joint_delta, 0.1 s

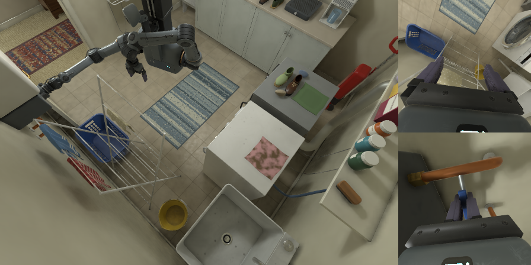R joints 39 58 -27 55 2 -2 -29, 717 -728 1090, 94 -33 0, 0 0 -100, 16. L joints 158 7 -110 108 -51 60 -159, 319 -35 1241, 0 0 -100, 0 100 0, 94. Torso joints 476. Base. Camera 981 632 2282, -39 -12 -91, -37 93 3

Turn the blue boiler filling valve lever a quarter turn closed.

R488484531493494507556484 L500500500500500500500500 B500500500
